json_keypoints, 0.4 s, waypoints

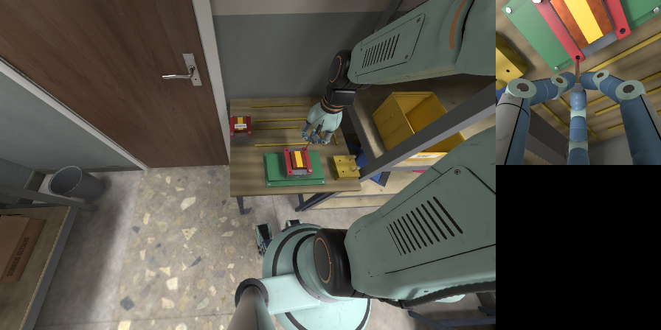R 330 -63 1008, 0 -1 -100, 92 39 0, 6, tips 0 -11 145, 9 5 146, -10 6 146. Base. Camera 33 202 1492, 42 -6 -91, -13 -99 0
{"arm": {"points": [330.7, -62.3, 1128.3, 318.4, -68.2, 1008.4, 342.4, -58.0, 1008.3], "thumb": [0.0, -11.4, 145.4], "index": [8.7, 5.0, 145.8], "middle": [-10.1, 5.9, 145.7]}, "base": [0.0, 0.0, 0.000]}

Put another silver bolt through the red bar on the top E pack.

{"arm": {"points": [327.8, -63.4, 1116.2, 315.4, -69.4, 996.0, 343.7, -57.3, 996.4], "thumb": [0.0, 7.2, 133.6], "index": [-15.2, -8.5, 126.9], "middle": [13.7, -8.1, 127.9]}, "base": [0.0, -0.2, 0.000]}
